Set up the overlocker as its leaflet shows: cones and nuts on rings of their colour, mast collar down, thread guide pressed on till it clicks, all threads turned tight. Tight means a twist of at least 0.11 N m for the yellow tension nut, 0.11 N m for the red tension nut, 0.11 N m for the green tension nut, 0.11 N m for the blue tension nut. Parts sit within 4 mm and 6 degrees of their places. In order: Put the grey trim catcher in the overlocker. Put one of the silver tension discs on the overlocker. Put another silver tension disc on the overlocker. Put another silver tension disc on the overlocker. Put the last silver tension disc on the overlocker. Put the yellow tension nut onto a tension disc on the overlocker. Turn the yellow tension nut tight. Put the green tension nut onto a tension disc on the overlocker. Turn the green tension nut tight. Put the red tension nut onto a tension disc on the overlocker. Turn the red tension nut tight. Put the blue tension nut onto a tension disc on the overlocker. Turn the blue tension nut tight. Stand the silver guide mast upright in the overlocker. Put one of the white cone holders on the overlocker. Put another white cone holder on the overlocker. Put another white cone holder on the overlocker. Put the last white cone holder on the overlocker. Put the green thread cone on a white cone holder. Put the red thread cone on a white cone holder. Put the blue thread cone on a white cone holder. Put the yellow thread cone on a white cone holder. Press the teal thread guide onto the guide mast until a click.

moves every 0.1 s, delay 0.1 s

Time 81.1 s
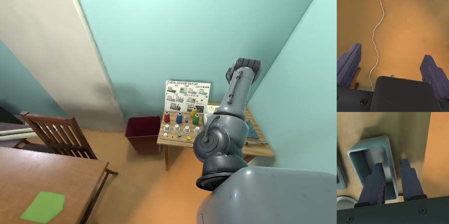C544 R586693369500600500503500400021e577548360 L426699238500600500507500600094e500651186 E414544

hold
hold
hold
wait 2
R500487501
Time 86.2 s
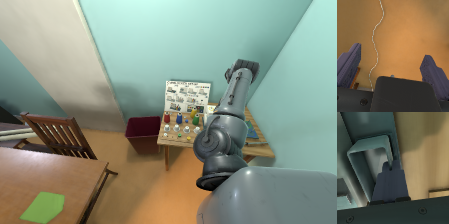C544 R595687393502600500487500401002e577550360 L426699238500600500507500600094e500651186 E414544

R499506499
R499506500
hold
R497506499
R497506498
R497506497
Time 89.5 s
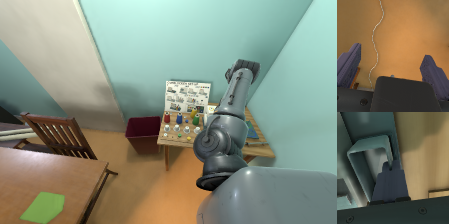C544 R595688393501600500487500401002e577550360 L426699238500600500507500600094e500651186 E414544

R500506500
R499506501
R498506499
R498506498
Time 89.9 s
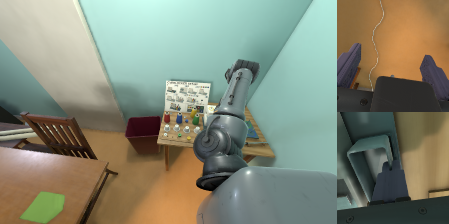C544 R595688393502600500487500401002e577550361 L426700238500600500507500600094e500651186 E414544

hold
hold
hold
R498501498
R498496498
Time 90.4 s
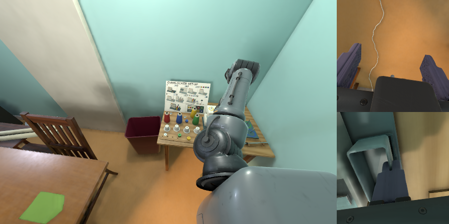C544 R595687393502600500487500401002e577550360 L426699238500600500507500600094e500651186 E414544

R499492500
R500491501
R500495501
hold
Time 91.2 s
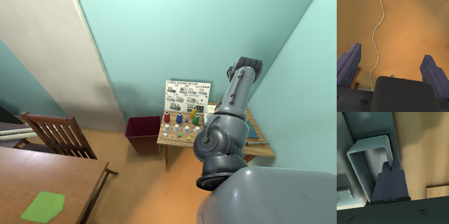C544 R595685393500600500487500401002e578548359 L426699238500600500507500600094e500651186 E414544

R498505500501500502500
R499503500
R500503500500500501500
R500504500
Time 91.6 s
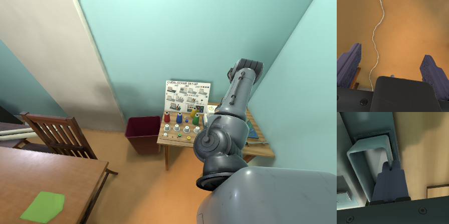C544 R594687393497600501487500401002e579549359 L426699238500600500507500600094e500651186 E414544

R500506500
R500507500
hold
hold
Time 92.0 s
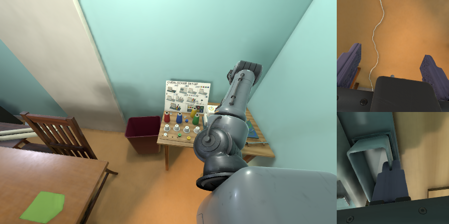C544 R594689393496600501487500401002e579551360 L426699238500600500507500600094e500651186 E414544

hold
R500502500500500499514
hold
hold
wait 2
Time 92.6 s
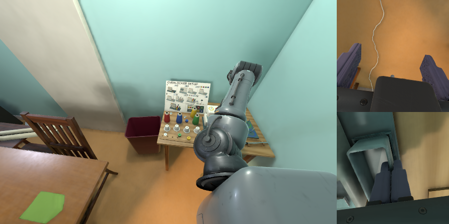C544 R594689393497600501487500401016e579552360 L426700237500600500507500600094e500651186 E414544

hold
R500493500
R500481500
R495470501500498500519
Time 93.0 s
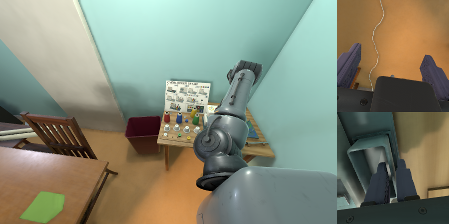C544 R594685393497600501487500401016e579548359 L426699237500600500507500600094e500651186 E414544

R486463503500495500500
R474464505500492500500
R462472507500490500500
R454481508500489500500
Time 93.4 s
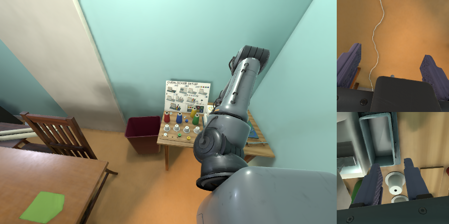C544 R584671395498600501498501400035e573535356 L426700238500600500507500600094e500651186 E414544

R451488510500488500500
R452493514500488499500
R454498520500488499500
R458503527500487500500
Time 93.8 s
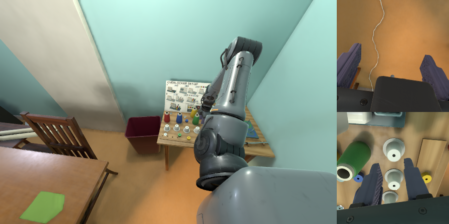C544 R563667401499600501517501401035e564532359 L426699237500600500507500600094e500651186 E414544

R464509533500487500500
R471514538500488499500
R477518542500488499500
R483521544500488500500
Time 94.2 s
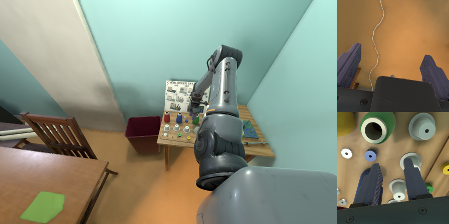C544 R549673418499600500535500406035e554543367 L426699238500600500507500600094e500651186 E414544

R487523544501488500500
R489523542501489499500
R490524540500491499500
R493524531501493500500
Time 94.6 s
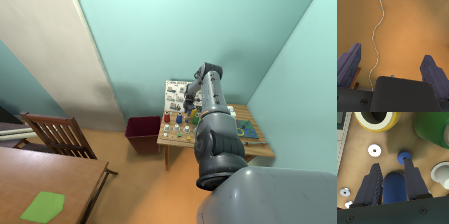C544 R544683437500600499550499413035e546564374 L426699238500600500507500600094e500651186 E414544

R496521518501495500500
R499515508
hold
R500501501
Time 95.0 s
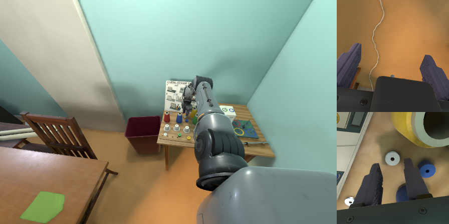C544 R543690441500600499554499416035e543574375 L426699237500600500507500600094e500651186 E414544

hold
hold
R500507500
R500513500
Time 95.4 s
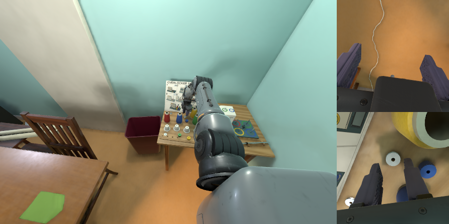C544 R543691442500600500554500416035e542575375 L426699238500600500507500600094e500651186 E414544

R500516499
R500516499
R500513500
R501509500
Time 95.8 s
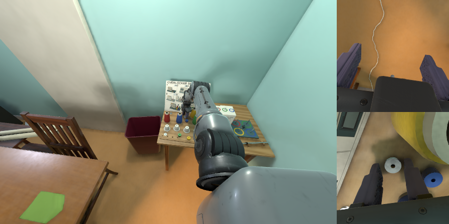C544 R542697441500600500554500416035e541581374 L426699237500600500507500600094e500651186 E414544

R501505500
hold
hold
R499500500500500500465
hold
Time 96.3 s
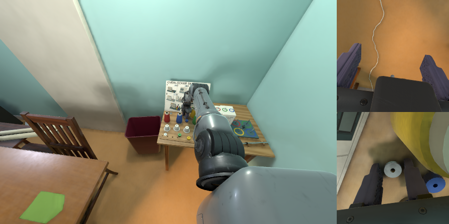C544 R543698441500600500554500416035e541583374 L426699238500600500507500600094e500651186 E414544

hold
hold
hold
hold
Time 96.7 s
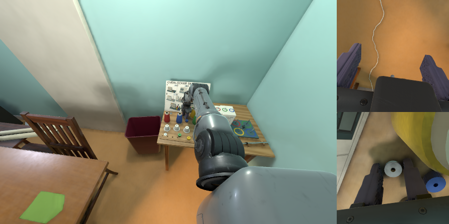C544 R543698441500600500554500416025e541583374 L426699238500600500507500600094e500651186 E414544

hold
hold
R500488500
R501475500
R504462501
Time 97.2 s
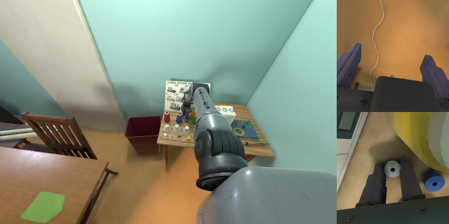C544 R542695441500600500554500416024e542577375 L426699237500600500507500600094e500651186 E414544

R506455498
R511452495
R516454493
R521456491
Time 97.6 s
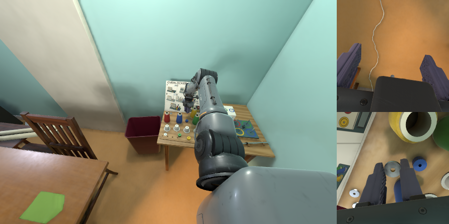C544 R546675440500600501554501416024e547557373 L426699238500600500507500600094e500651186 E414544

R526459488
R531462487
R534465486
R536468485
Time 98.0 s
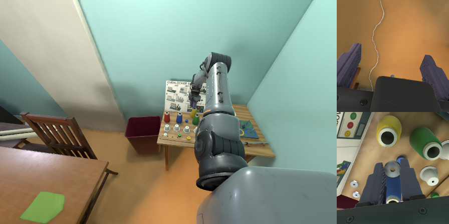C544 R558658435500600500554500416024e554541366 L426699238500600500507500600094e500651186 E414544

R538470484
R540473483
R541477483
R541488483
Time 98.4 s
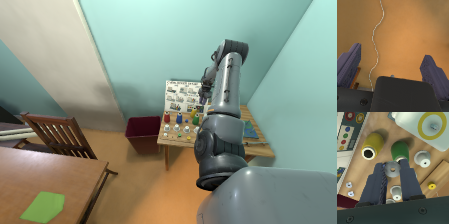C544 R575645428500600500554500416024e561531359 L426699238500600500507500600094e500651186 E414544

R538499484
R525508489
R511513495
R503510499
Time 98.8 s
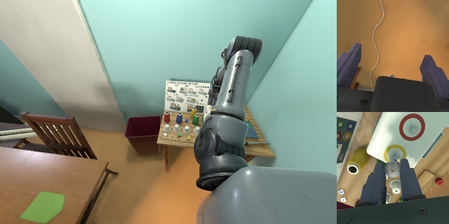C544 R589645422500600500554500416024e566532358 L426700237500600500507500600094e500651186 E414544

hold
hold
hold
R500502500
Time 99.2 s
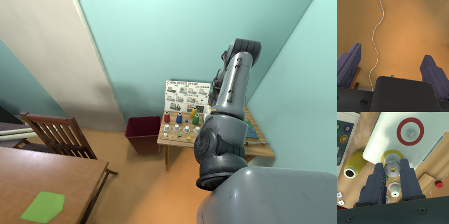C544 R589647422500600500554500416024e566532358 L426699238500600500507500600094e500651186 E414544

R500503500
R500504500
R500505501
hold
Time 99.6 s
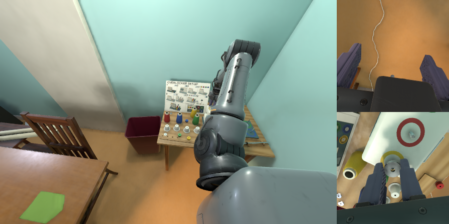C544 R589649422500600500554500416024e566533359 L426699237500600500507500600094e500651186 E414544

R500501500
hold
hold
R499506500
R499511500
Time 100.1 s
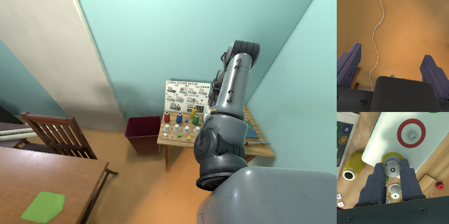C544 R589650422500600500554500416024e567534359 L426699238500600500507500600094e500651186 E414544

R500511500
R501507500501500500510
R500504500
hold
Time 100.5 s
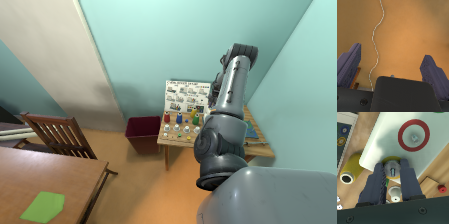C544 R589653422500600501554501416028e567536360 L426699238500600500507500600094e500651186 E414544

hold
hold
hold
R500486500
R497474501500499500500
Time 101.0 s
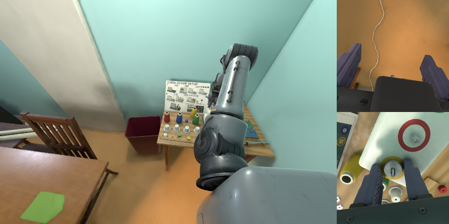C544 R589651422500600501554500416034e567535359 L426699237500600500507500600094e500651186 E414544

R481475509502495499500
R461484516504490499500
R451496519505488499500
R450505521506487499500
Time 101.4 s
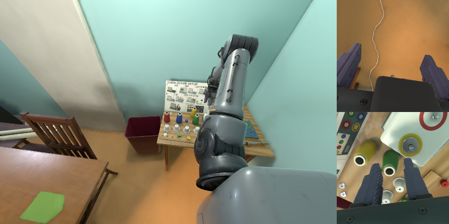C544 R575644428501600506564504423034e560529358 L426699238500600500507500600094e500651186 E414544

R451514521507486498500
R452519520507485497500
R453524519507485497500
R455527519507485497500
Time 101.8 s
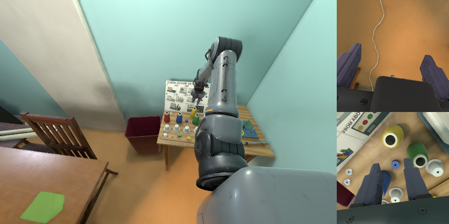C544 R554652437502599517580508440034e550534364 L426699238500600500507500600094e500651186 E414544

R456529519507485496500
R457529519507486496500
R457529518507486496500
R457530518507485495500
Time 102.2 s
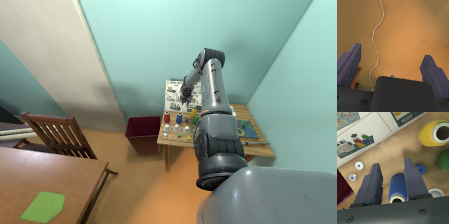C544 R534665445503596527591508460034e541546370 L426699238500600500507500600094e500651186 E414544

R457531519507486495500
R457531519507487495500
R459530517506488495500
R463530515506490495500
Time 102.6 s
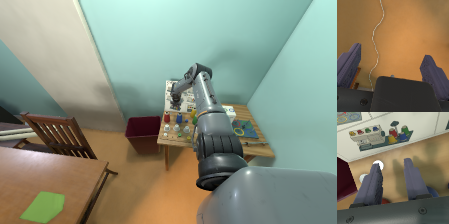C544 R515679453504593536598503481034e536565374 L426699238500600500507500600094e500651186 E414544

R476527511504493496500
R489522505502496498500
R496512502
hold
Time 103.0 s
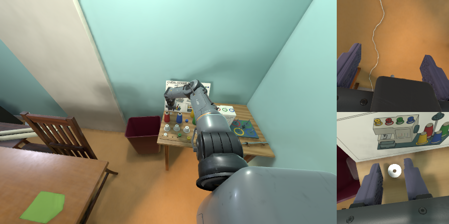C544 R509688456505591540599500487034e537582374 L426699237500600500507500600094e500651186 E414544

hold
hold
R500507500
R500514500
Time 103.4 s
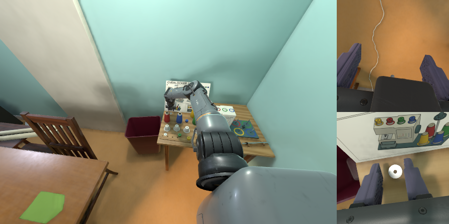C544 R509689456505591541599500488034e537583374 L426699238500600500507500600094e500651186 E414544

R500517500
R500516500
R500513500
R500509500
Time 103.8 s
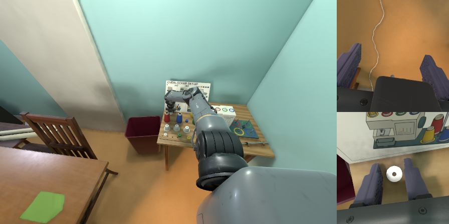C544 R509696456505591540599500488034e536592373 L426699238500600500507500600094e500651186 E414544

hold
R500501500
R500500501500500499465
hold
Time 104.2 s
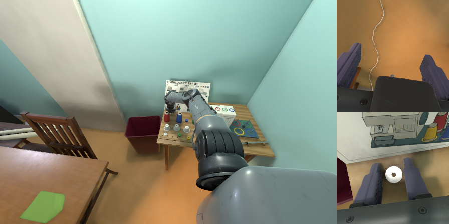C544 R509697456505591540599500488034e535593372 L426699238500600500507500600094e500651186 E414544

hold
hold
hold
hold
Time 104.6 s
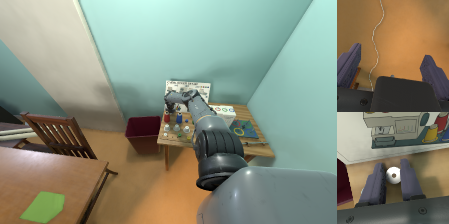C544 R509697456505591540599500487024e535593372 L426699238500600500507500600094e500651186 E414544

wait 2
R501488500
R503475499500502501500
R514467497499506501500
R527466490498510501500e498436504 Le500500499
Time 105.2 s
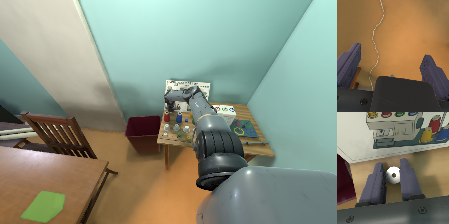C544 R510690456505591540599501485024e537580375 L426699238500600500507500600094e500651186 E414544

R536468485497513501500
R541469484497515501500
R543471484497515501500
R543471485497516501500
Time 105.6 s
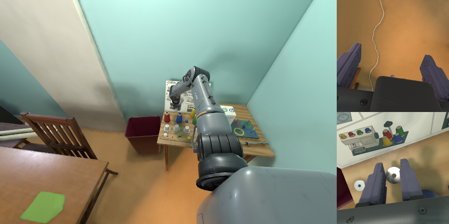C544 R526676450512593536594501466024e536555373 L426700237500600500507500600094e500651186 E414544

R543471485497517501500
R542471485498517501500
R541471485499517500500
R542472485499517499500
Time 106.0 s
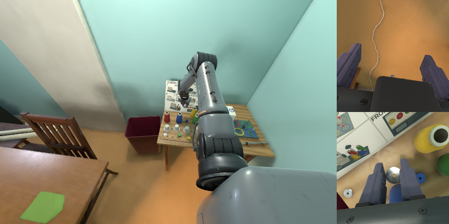C544 R545663443519594529582501443024e539541369 L426700238500600500507500600094e500651186 E414544

R542472485499518499500
R542473485499518499500
R543474485499517499500
R544476484500517499500
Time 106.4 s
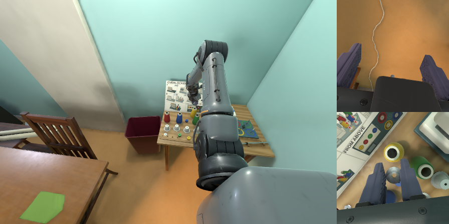C544 R563651436527594522564500423024e544531363 L426700238500600500507500600094e500651186 E414544

R546479483500517498500
R547483483500516498500
R547489483501515498500
R548494482501515498500
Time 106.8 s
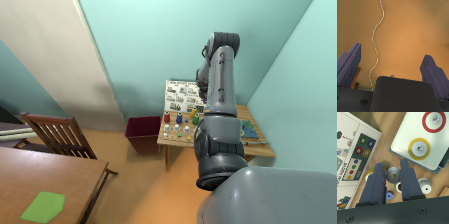C544 R584642429534593515542499409024e550527360 L426699238500600500507500600094e500651186 E414544

R547499483501513497500
R543504485501511497500
R528510490501508498500
R514513495501504499500
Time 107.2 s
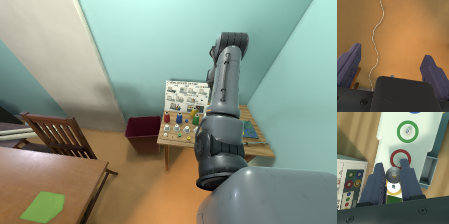C544 R603643421539592509524500403024e556529360 L426700238500600500507500600094e500651186 E414544

R505509498
hold
hold
R499501501
R499503501
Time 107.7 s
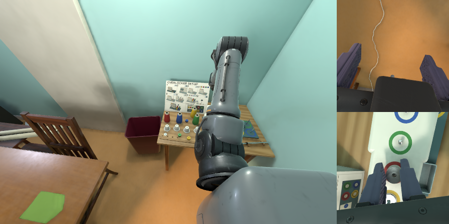C544 R605646421540591509522500403024e557530360 L426700238500600500507500600094e500651186 E414544

R499505500
R500505500
R500503500
R500501500
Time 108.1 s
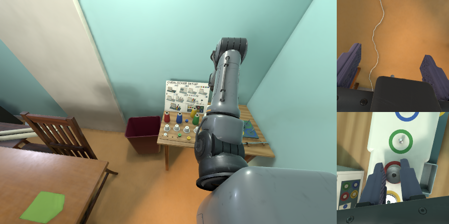C544 R605648421540591509522500403024e557532361 L426700237500600500507500600094e500651186 E414544

hold
hold
R500506500
R500511500
R500511500
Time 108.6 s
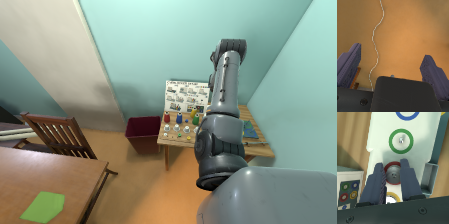C544 R605650421540591509523500403024e557533362 L426700238500600500507500600094e500651186 E414544

R500507500500501500510
R500504500
hold
hold
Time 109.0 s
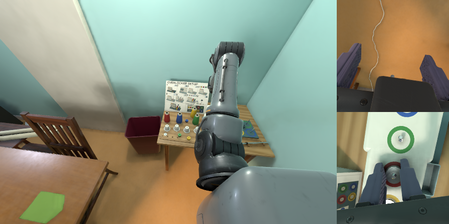C544 R605652421540591509522500402024e557535363 L426700238500600500507500600094e500651186 E414544

hold
hold
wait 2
R500487500
R496475499e494481491
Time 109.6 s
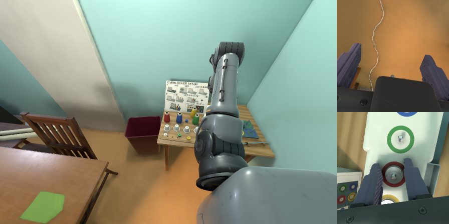C544 R605652421540591509522500402034e557533362 L426700237500600500507500600094e500651186 E414544

R480475494501502502500e491476488
R461484489501505504500e492477487
R451493485501507504500
R448500484501507505500
